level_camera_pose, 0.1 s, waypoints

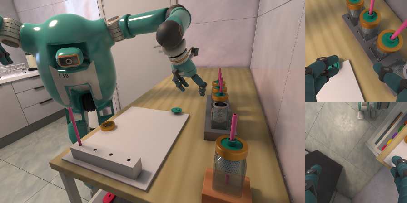R -507 34 475, 0 100 0, 97 0 25, 126, tips 0 -75 146, 12 74 147, -12 74 147. L 132 199 579, 37 83 41, 63 10 -77, 64, tips 0 41 145, 12 -40 147, -12 -40 146. Base. Camera 337, -3 38 93, 100 8 0
R373509369500600500597500525126t500500500i500500500m500500500 L533550395537583541563510423064t500500500i500500500m500500500 B500500500

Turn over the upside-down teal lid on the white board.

L528553401546572551563514424065m500499500
